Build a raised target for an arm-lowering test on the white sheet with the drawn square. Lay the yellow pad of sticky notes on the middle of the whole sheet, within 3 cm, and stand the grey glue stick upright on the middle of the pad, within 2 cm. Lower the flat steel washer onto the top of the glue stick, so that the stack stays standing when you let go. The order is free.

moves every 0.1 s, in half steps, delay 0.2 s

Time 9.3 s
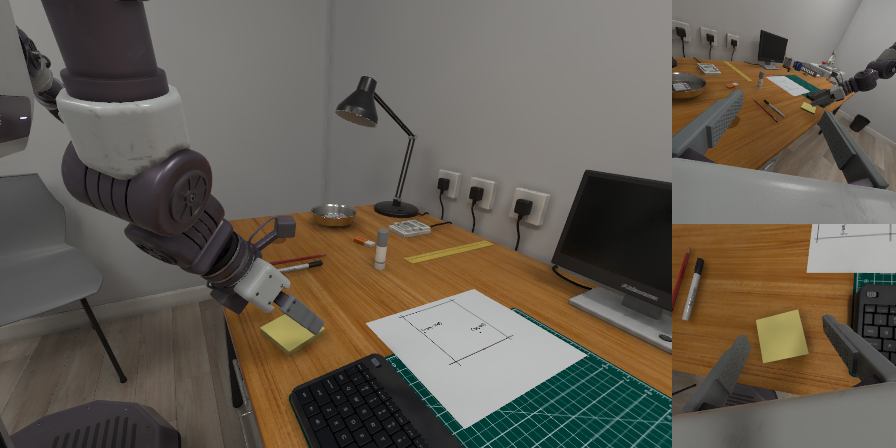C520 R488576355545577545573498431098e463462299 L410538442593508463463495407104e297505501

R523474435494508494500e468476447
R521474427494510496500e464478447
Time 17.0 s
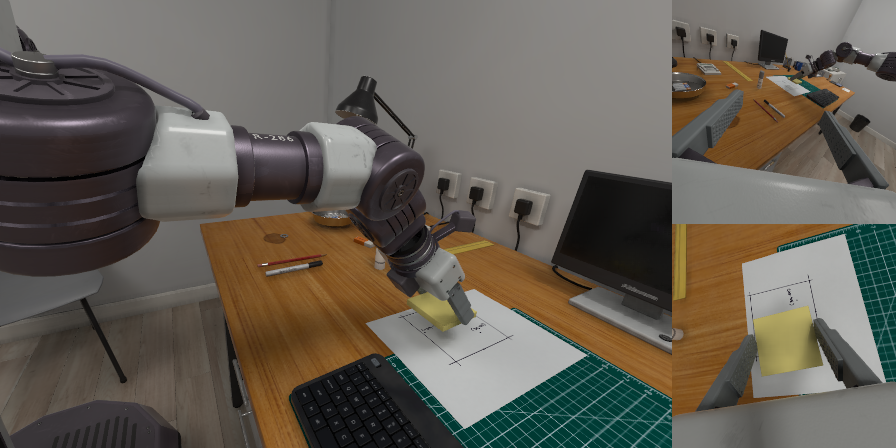C520 R551575361555577532550501413074e463511304 L410538442593508463463495407104e297505501

R534524497
R524516497
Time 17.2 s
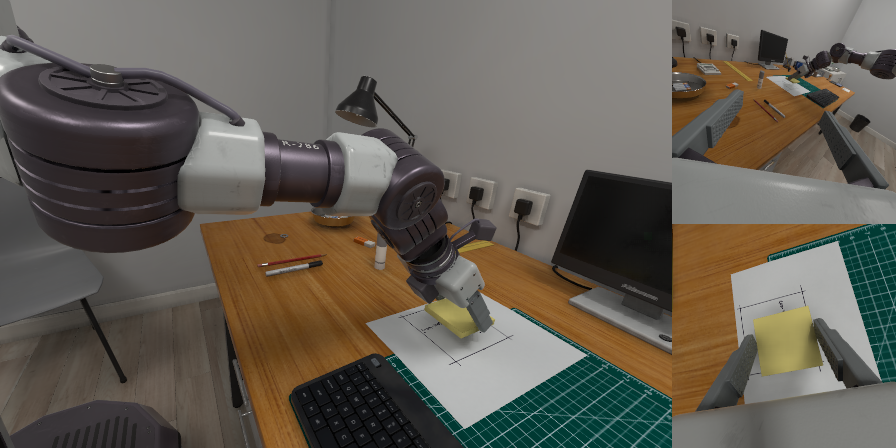C520 R558578361555577531548501412074e464511311 L410538442593508463463495407104e297505501

R512510498
hold
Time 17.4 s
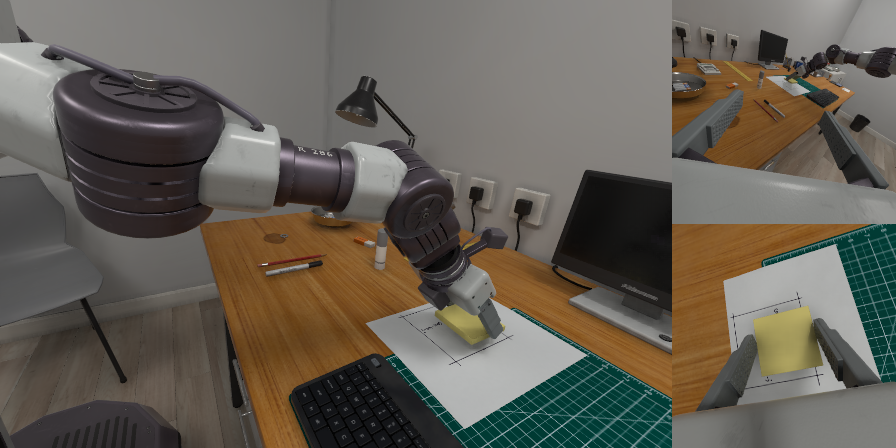C520 R561581361556577530547501412074e465511316 L410538442593508463463495407104e297505501

hold
hold
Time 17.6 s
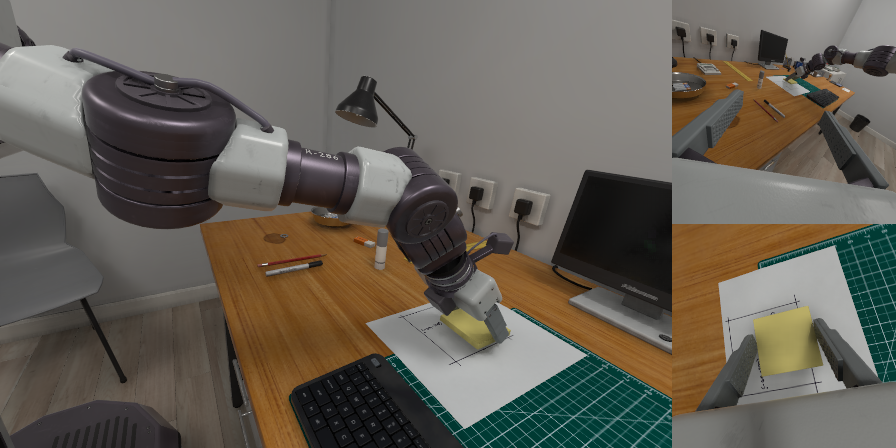C520 R562582361556577530547500412074e466511318 L410538442593508463463495407104e297505501

hold
R496506498
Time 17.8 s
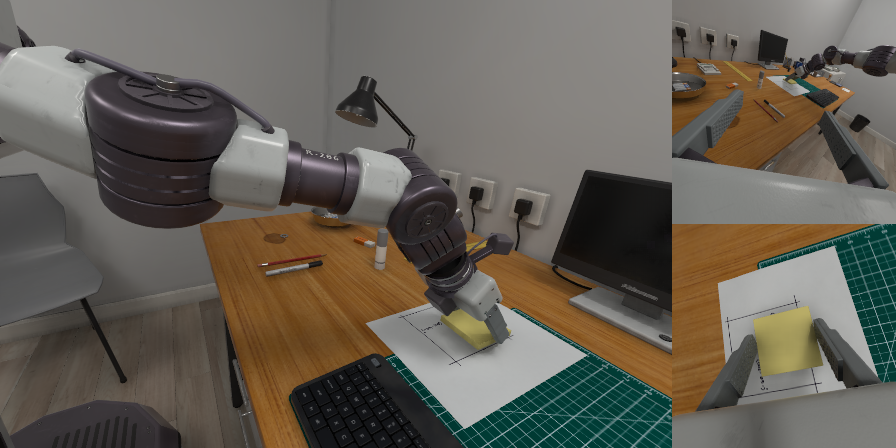C520 R562582361556577530547500412074e466511318 L410538442593508463463495407104e297505501

R496516498
R496520500
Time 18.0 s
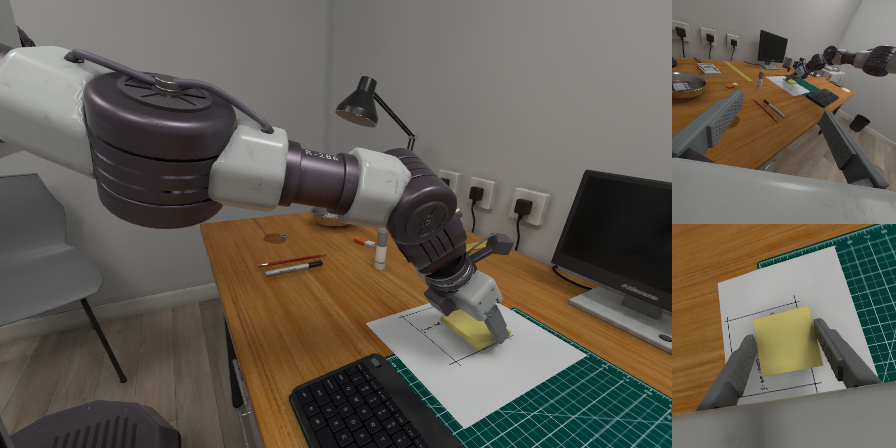C520 R562582361556577530547500412074e466511318 L410538442593508463463495407104e297505501

R496516500
R496512500
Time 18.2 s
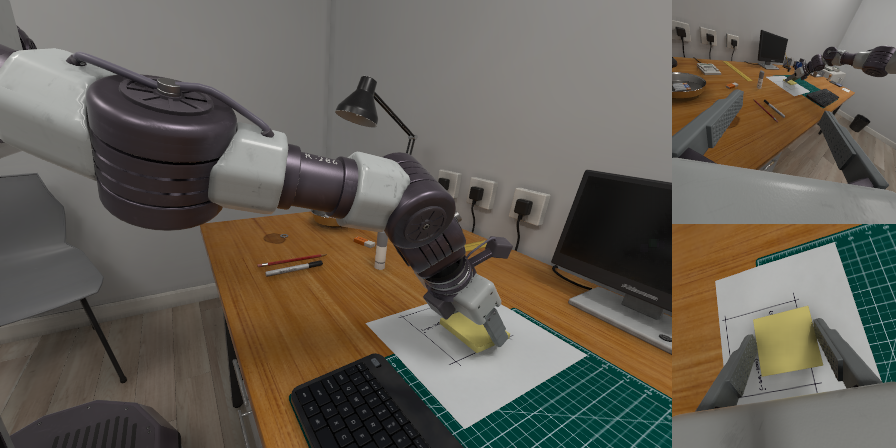C520 R562584361556577530547500412074e465512319 L410538442593508463463495407104e297505501

R496510498
hold
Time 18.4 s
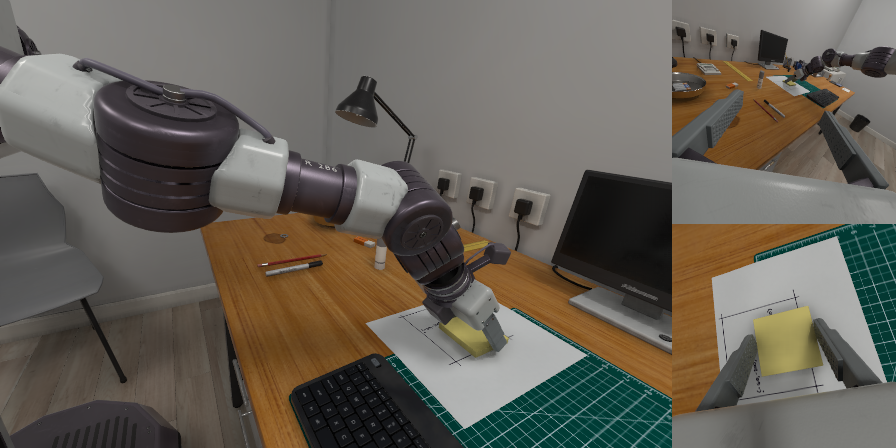C520 R562586361556577530547500412074e465513320 L410538442593508463463495407104e297505501

hold
R496500500500500500515
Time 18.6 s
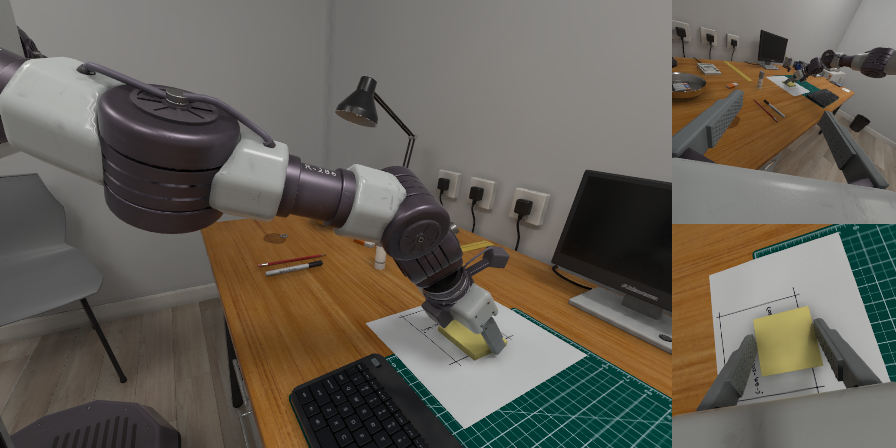C520 R562587361556577530547500412074e465513320 L410538442593508463463495407104e297505501

hold
hold
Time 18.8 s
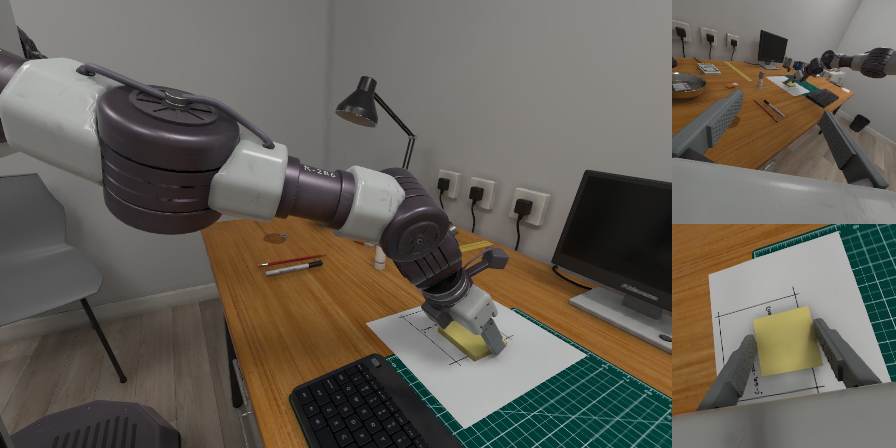C520 R562587361556577530547500412074e465513320 L410538442593508463463495407104e297505501

R498496498
R496494496
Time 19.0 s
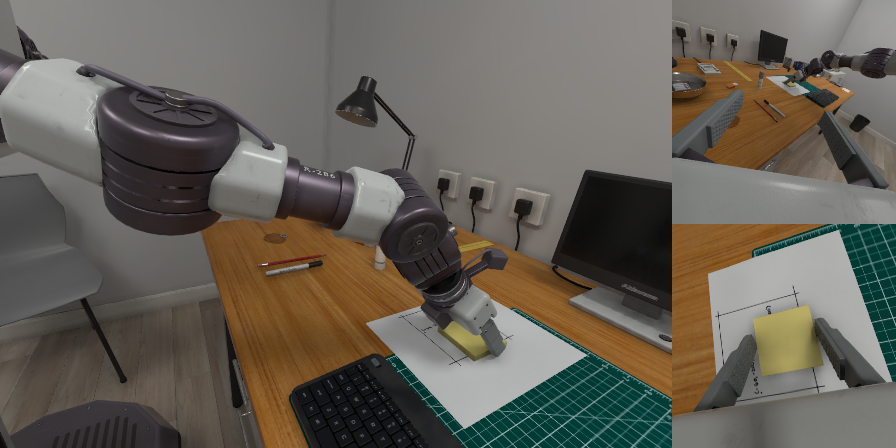C520 R562588361556577530547500412085e465513320 L410538442593508463463495407104e297505501

R494480496
R490464500
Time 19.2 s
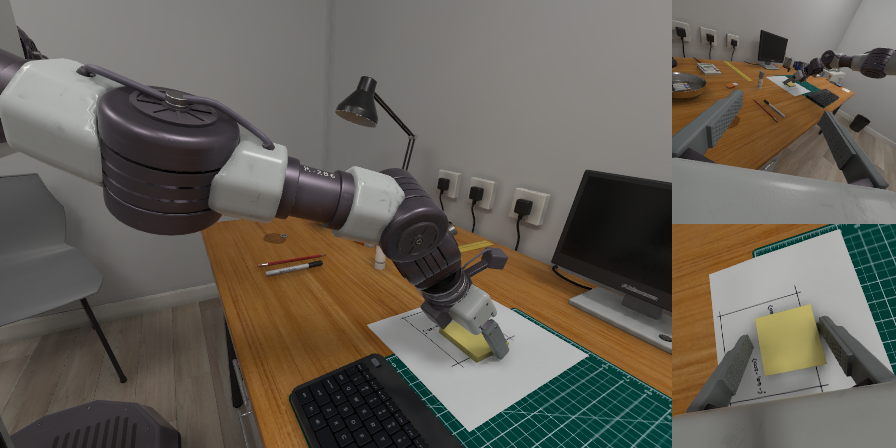C520 R562587361556577530547500412089e465513320 L410538442593508463463495407104e297505501

R478448513
R467442529
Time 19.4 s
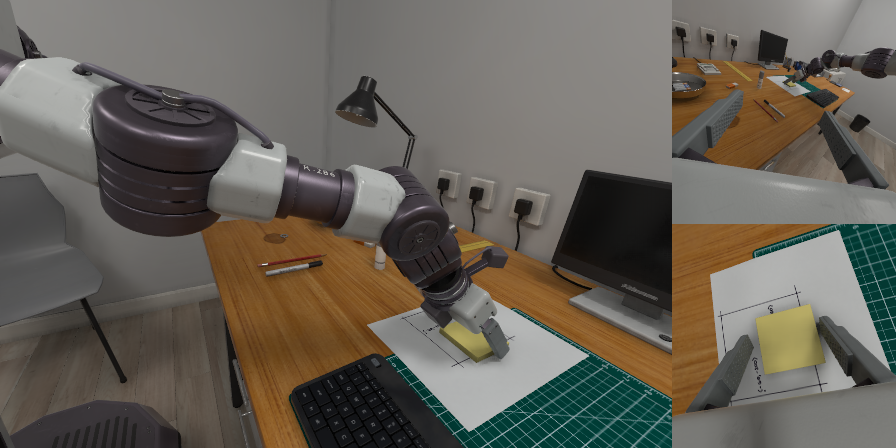C520 R562585361557577530547500412090e465512316 L410538442593508463463495407104e297505501

R454446554500498498500
R445456574502496498500
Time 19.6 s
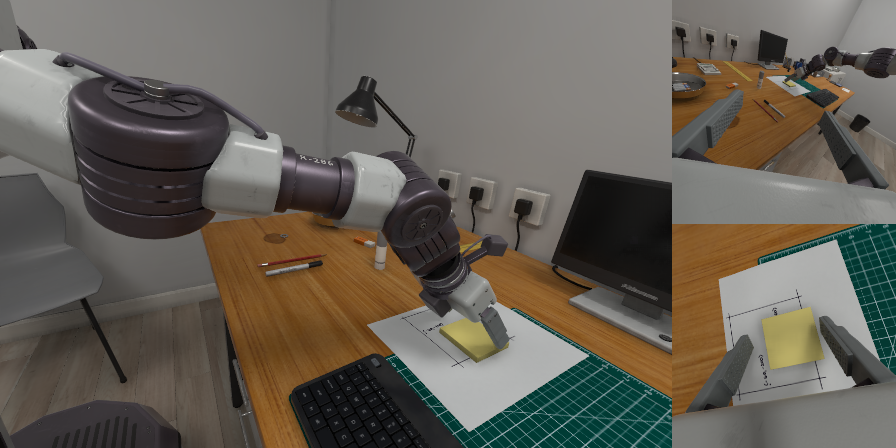C520 R559579363557577530547500412090e464511311 L410538442593508463463495407104e297505501

R441462584502496498500
R443460584502496498500
